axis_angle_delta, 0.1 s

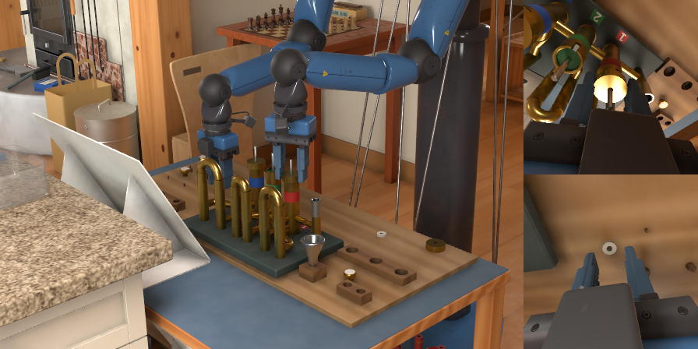R 508 -181 55, 0 0 -100, 4 -100 0, 35. L 548 114 168, 0 0 -100, -43 90 0, 39. Base. Camera 1667 1337 829, -60 -71 -37, -75 66 -3

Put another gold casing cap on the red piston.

right position: 0.0 0.1 0.0; rotation: -0.33 -0.76 -0.56 0.2
left position: 0.0 0.0 0.0; rotation: 0.00 0.00 -1.00 22.0; gripper: 4.9
base: 0.0 0.0 0.0
